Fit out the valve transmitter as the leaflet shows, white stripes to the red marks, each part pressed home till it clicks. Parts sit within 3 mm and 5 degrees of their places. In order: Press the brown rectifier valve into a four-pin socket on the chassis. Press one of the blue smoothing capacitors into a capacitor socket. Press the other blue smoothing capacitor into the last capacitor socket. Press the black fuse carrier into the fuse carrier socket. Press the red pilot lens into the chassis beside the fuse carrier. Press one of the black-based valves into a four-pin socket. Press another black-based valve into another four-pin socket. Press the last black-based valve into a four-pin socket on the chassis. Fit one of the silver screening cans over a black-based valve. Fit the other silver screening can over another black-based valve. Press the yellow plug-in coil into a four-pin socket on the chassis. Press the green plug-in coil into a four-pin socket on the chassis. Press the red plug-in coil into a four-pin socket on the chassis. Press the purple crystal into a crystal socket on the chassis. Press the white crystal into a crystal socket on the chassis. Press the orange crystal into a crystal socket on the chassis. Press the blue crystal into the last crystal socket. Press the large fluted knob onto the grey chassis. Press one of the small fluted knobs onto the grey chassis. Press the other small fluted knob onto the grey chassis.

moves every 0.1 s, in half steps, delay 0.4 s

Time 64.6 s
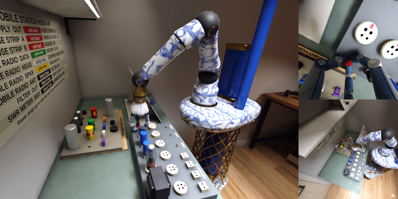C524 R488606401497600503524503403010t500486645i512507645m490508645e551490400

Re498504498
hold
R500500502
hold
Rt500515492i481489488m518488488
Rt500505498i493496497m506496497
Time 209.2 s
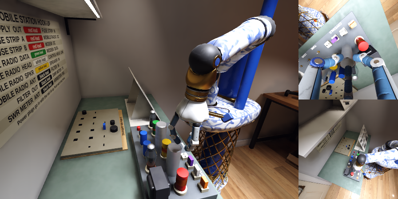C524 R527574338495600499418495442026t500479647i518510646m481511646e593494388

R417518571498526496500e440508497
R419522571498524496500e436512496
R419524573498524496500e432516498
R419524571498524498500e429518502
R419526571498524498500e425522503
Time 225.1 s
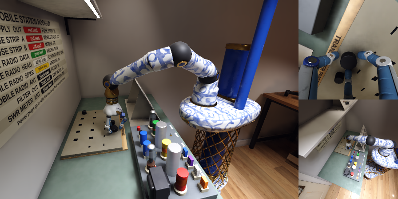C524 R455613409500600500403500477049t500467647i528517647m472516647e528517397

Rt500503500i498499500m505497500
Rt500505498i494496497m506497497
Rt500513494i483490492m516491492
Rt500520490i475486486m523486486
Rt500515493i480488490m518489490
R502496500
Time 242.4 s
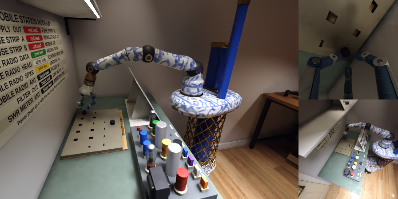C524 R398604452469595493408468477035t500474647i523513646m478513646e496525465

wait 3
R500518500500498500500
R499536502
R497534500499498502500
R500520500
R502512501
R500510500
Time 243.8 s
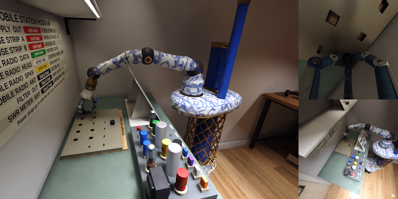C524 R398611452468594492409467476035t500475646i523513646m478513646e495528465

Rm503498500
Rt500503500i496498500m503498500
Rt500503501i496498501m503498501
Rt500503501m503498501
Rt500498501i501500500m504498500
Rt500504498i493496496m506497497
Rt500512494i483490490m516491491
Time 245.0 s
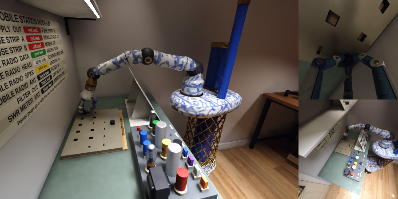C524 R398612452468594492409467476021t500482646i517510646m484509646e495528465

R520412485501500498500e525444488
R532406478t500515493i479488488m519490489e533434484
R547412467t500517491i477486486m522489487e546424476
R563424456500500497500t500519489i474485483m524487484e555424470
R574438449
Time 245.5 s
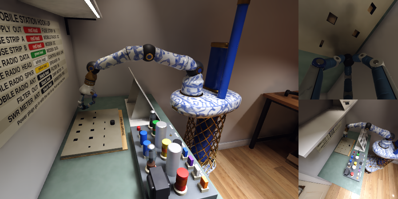C524 R399601451468594491409467476020t500483646i517509646m484508646e498522464

R581454444t500519490
R586468440502502497500
R590480438
R591490439
R591494439501500496500
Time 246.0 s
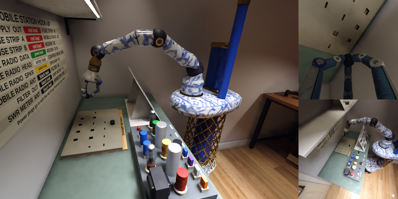C524 R413579442469595491409467476019t500483645i516509646m484508645e511502457

R591496439
R594498439
R596498443502502497500
R595498447
R596498450501500496500
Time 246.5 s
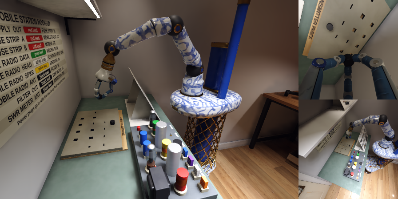C524 R437574426470595492408469476019t500483645i516509646m484508645e530488450

R598498451
R600498455
R600498458502500497500
R602498462
R603498464
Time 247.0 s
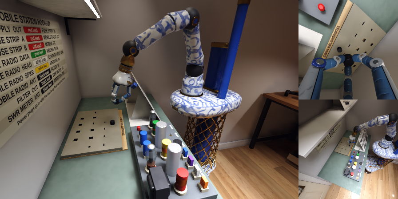C524 R463574411471596493407470477019t500483645i516509646m484508645e547480447

R604498470500502497500
R606500474501502496500m524488485
R605508476
R602520476e544498504
R595538479502500497500
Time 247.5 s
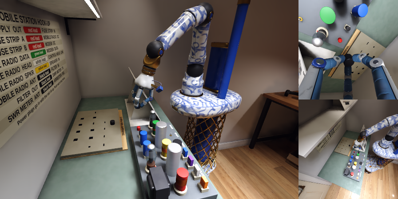C524 R493573400472596494407472476019t500483645i516509646m484508645e566474451

R586558482
R565572487
R543578491
R524572497
R510558500
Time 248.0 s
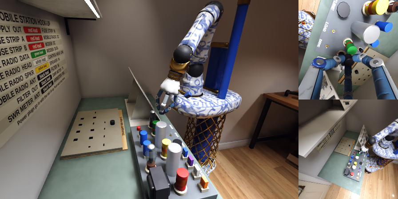C524 R521579393474596495406474477019t500483645i516509646m485508645e577474450

R502536501498500499500
R500514500
hold
hold
hold
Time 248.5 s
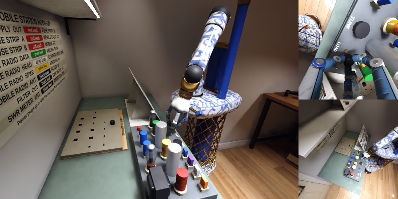C524 R529597392474597496406474477019t500483645i516509646m485508645e579479441

R497506500498500499500
R494512501
hold
hold
R500500500
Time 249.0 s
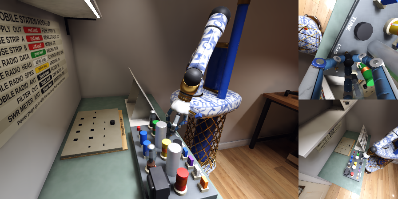C524 R529599392475597495406474477019t500483645i516509646m485508645e578480440

hold
hold
hold
R500502500499500502500
R499506502498500503500
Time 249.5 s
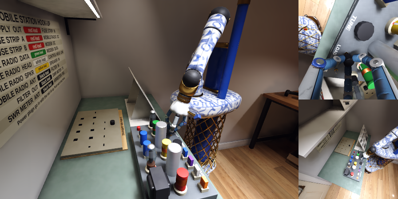C524 R529601392475597495406475477019t500483645i516509646m485508645e577481439

R499506502
hold
R500502500
R500502500
R500504500
R500506500
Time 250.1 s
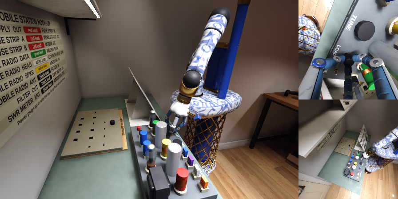C524 R528602392474596494406473477019t500483645i516509646m485508645e578481438

hold
hold
hold
R500500500
R500502500
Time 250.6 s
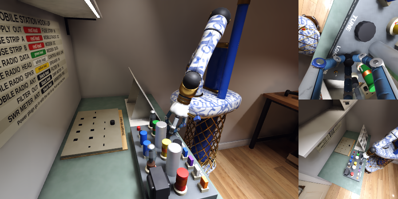C524 R528603392474596493406473477019t500483645i516509646m485508645e578482438

R500508500
R502516501
R499518502
R499518502
R500518500500500500500
R500514500m524486484
R500502500
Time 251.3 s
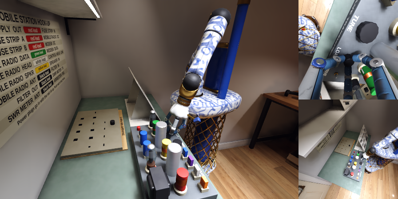C524 R529605392474596494406473477019t500484645i516509646m485509645e578483436

R498490499
R498490499
R500492500
hold
hold
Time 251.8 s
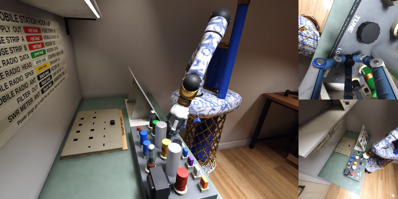C524 R529605392474596493406473477019t500484645i516510646m485509645e578482437

Rt500510495i486493493m513493493
Rt500501500i499500500m501500500
Rt500499500i501500500m499500500
Rt500499500i501501500m499501500
Rt500499499i501501499m499501499
Rt500498499i502501499m499501499
Rt500497499i503502499m498502499
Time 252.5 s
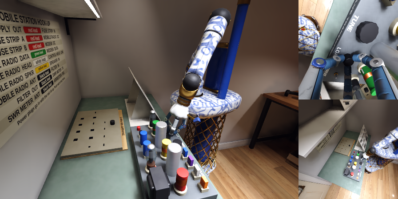C524 R528604392474596493406473477022t500482646i517510647m483509646e578482437

Ri502501500
Rt500498501m498501501
Rt500498501i501501501m499501501
Rt500498501m499501501
hold
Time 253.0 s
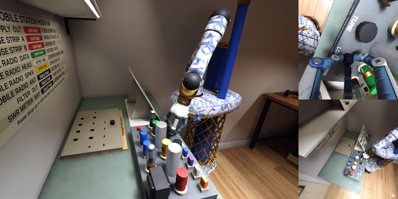C524 R529604392474596493406473478028t500478646i520511646m481510645e578482437

hold
R500476500t500498500i501501500m498501500
R500450500
R502428501
R500412500
R501400498
R498392499
R488392504501500498500
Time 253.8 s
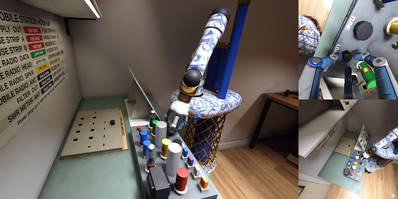C524 R529599392474596493406473477035t500474647i522513647m478512646e578480441

R470398511502500497500
R444416522502500494500
R421432530503500492500
R406450537503500492500
R398464541503500492500
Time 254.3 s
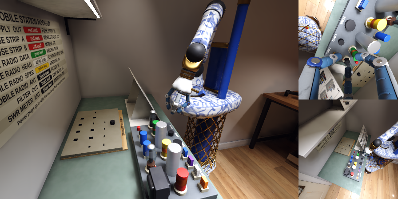C524 R528571392474596493406473478036t500474647i522513647m477513646e578470458

R397476543504502491500e472512466
R394482543504502491500
R394488543503500492500
R393494545503500492500
R395502546503500492500
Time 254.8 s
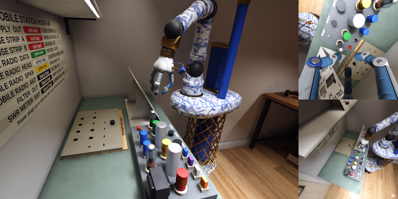C524 R507555401481598494405480477036t500474647i522513647m477513646e570469462

R396512544501500491500
R398528541501500491500
R404544540503500492500
R416562537502500494500
R429578531501500496500e430556481
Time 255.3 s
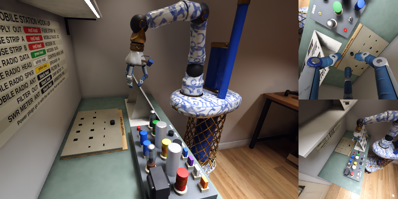C524 R479552412490600497403490477036t500474647i522513647m477513646e556476451

R447592524501500498500
R461602517501500498500
R478606511
R489608505
R497602500
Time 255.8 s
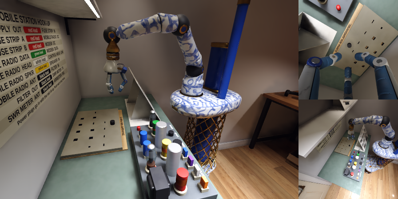C524 R455566422499600499403499476036t500474647i522513647m477513646e532490444

R502592501
R502572501
R503550500
R503526500e498514489
hold
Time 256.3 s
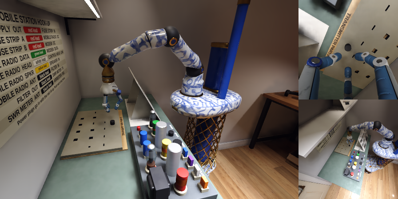C524 R448596425501600500403501476036t500474647i522513647m477513646e521504440

hold
R500498500
R500502500500502500500
R503514500502514501500
R504526501502524501500
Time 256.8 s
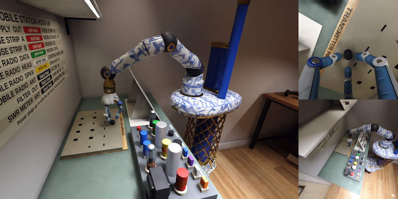C524 R449606425500600499403500476036t500474647i522513647m477513646e520507438

R503528500500518500500
R500522500500508500500
R500514500
R501508498
R500504500
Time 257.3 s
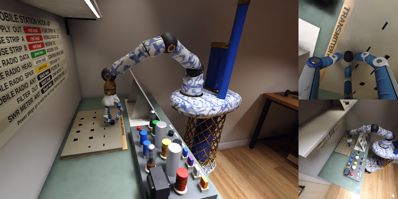C524 R449609425500600500401500485036t500474647i522513647m477513646e520509437

hold
hold
hold
Rt500505500i496497500m504498500
hold
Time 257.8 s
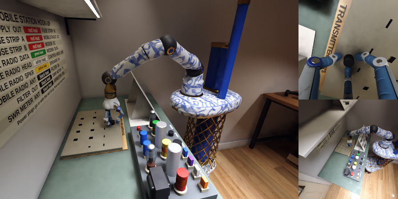C524 R449613425500600500401500489036t500474647i522513647m477513646e519511436

Rt500505500i496497500
Rt500505500i496497500m504498500
Rt500505500i495498500m504498500
Rt500505500i495498500
Rt500501499i499499499m500501500
Rt500508496i489493494m510494495
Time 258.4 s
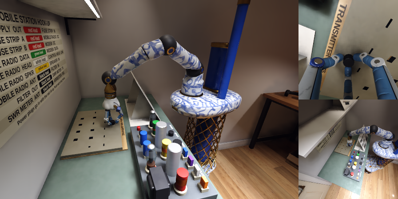C524 R449613425500600500401500489027t500479647i519511647m481511646e519511436

Rt500516491i480487487m520489488
Rt500521489i474484482m526485483
R500488500t500521489i475485483
R500468500i476486484
R501442498
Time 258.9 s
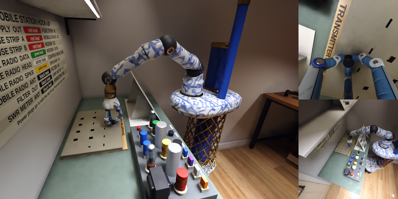C524 R449613425500600500401500489020t500482646i515509646m484509646e519511436

R503422500
R504408498
R506400495
R515396489
R526398484501498498500
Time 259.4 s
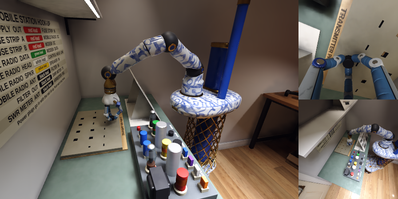C524 R449604424500600500401500489018t500483646i515508645m485510645e521507437

R541410473500496497500m523484484e545462502
R559428461
R576450451500496500500
R587476449
R593494448501496498500
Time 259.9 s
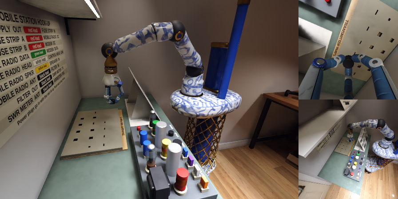C524 R454577422499600500401499488018t500483646i515508645m485510645e529495441

R596504450501494498500
R600508458501494498500
R602510469501496498500
R603512482500496497500
R606512496500496497500
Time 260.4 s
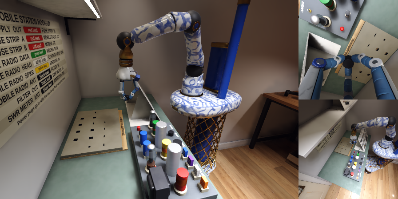C524 R476568409499600500401499484018t500483646i515508645m484509645e546485441

R604516509501496498500
R599528518501496498500e547474538
R586548521501496498500
R567572520
R544584514500498500500
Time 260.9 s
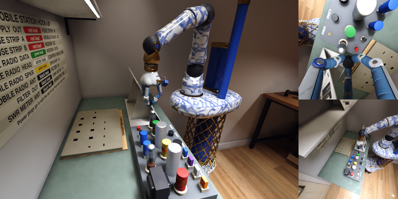C524 R507572404499600500402499480018t500483646i515508645m484509645e565475449

R526586508500498500500
R513574506
R505556503
R502534504
R502514501
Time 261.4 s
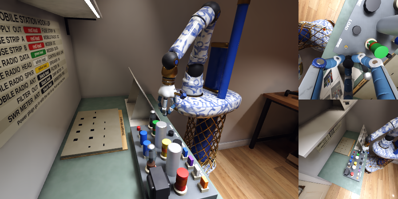C524 R522589408499600500403499477018t500483646i515508645m484509645e570474450

Ri477489486
hold
hold
R501506496501500496500
R503510492502500490500
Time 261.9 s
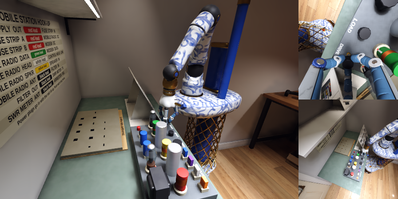C524 R524600409500600500403500477018t500483646i514507645m484509645e567478443

R502508494
R501502498500500497500
hold
hold
hold
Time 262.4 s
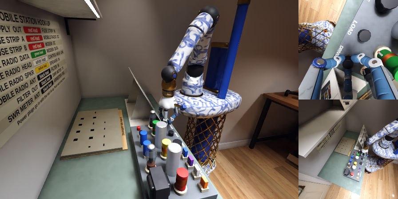C524 R524602408504600501403504477018t500483646i514507645m484509645e566480441

Ri477490487m524484484
R499500502
hold
hold
hold
R499502502
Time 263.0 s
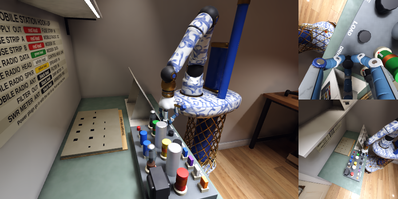C524 R524602408505600501403505477018t500483646i514508645m483508646e565480441

R497504500497500500500
R499504502
hold
R500502500
hold
R500504500
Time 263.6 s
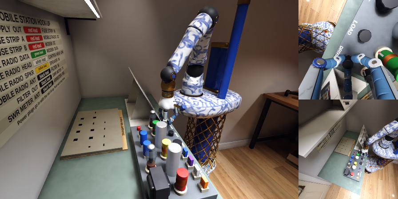C524 R524602408504600500403504477018t500483646i513508645m483508646e564480441

R500506500
R500504500
hold
hold
R500510500t499520489i478490487m525485483
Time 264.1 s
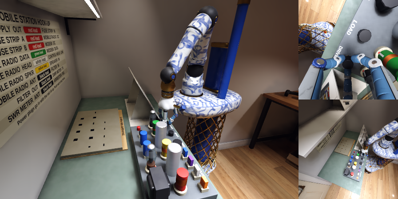C524 R524603408504600500403504477018t500483646i513508645m483508646e564480441

R501520498
R500520500
R502518501e500512486
hold
R500514500t500519490i477487484m525487485
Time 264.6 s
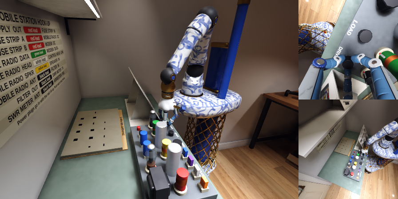C524 R524605408504600500403504477018t500483646i513508645m483508646e563481439

R500502500
R500492500
R500490500
hold
hold
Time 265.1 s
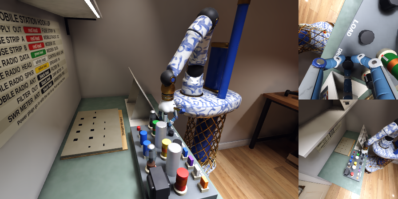C524 R524606408504600499403504477017t500484645i513508645m483508645e564482438

Rt500515493i482489489m520489489
Rt500505498i494496497m507496497
Rt500499500i501500500m499500500
Ri501501500m499501500
Rt500499499i501501499m499501499
Rt500499499i501501499m499501499
Rt500496499i503502499m498501499
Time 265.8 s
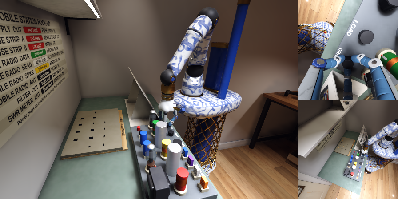C524 R524605408505600500403504477020t500483646i514508646m482509646e564482439

Rm497501500
Ri502501500m498501500
Rt500498501i503501501m500501501
Ri503501501
Rt500498501
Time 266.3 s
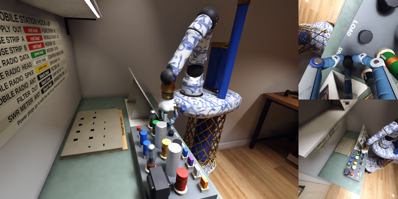C524 R524605407505600499403504477028t500478645i517511645m479511646e565481439

Ri502501501
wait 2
R500480500
R500458500
R500436500
R501424498
R501412498
R501406498501500498500
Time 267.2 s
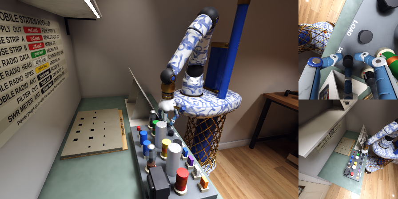C524 R524602407504600499403504477033t500475646i521512647m478512647e566479442

R500410497
R500422497501500498500
R501438498
R500454500
R500476500
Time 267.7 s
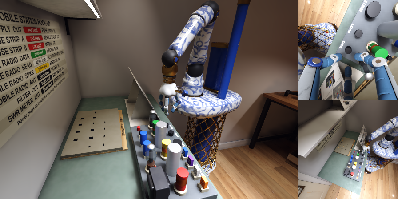C524 R524582408504600499403504477033t500475646i521512647m478512647e569472454

hold
hold
hold
hold
hold
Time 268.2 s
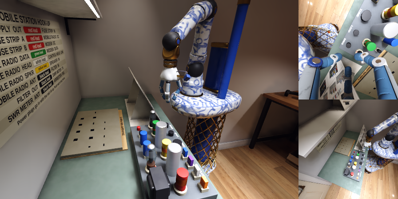C524 R524567408504600500403504477033t500475646i521512647m478512647e570469462

hold
hold
hold
hold
hold
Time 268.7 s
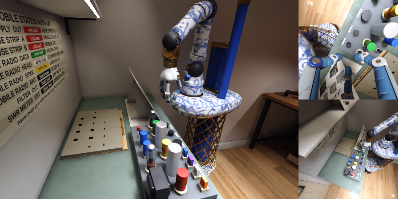C524 R524567408505600500403504477033t500475646i521512647m478512647e570469462

hold
hold
hold
hold
hold
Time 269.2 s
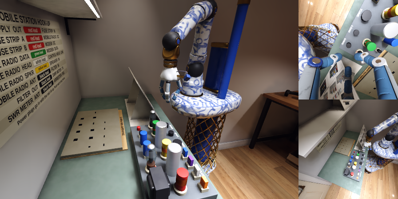C524 R524567408505600500403504477033t500475646i521512647m478512647e570469462

done
